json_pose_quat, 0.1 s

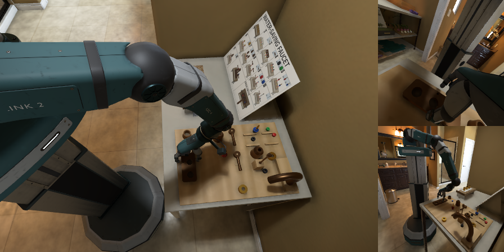R 304 329 41, 16 -20 -97, -78 -62 0, 43, tips 15 7 124, 15 87 125, 6 44 74. Base. Camera 424 129 772, -25 40 -88, 83 56 2
{"arm": {"position": [0.304, 0.329, 0.041], "rotation": [0.056, 0.892, -0.433, 0.118], "gripper": 0.043, "thumb": [0.015, 0.007, 0.124], "index": [0.015, 0.087, 0.125], "middle": [0.006, 0.044, 0.074]}, "base": [0.000, 0.000, 0.000]}

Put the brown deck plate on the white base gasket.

{"arm": {"position": [0.304, 0.329, 0.036], "rotation": [0.056, 0.892, -0.432, 0.118], "gripper": 0.044, "middle": [0.006, 0.044, 0.075]}}
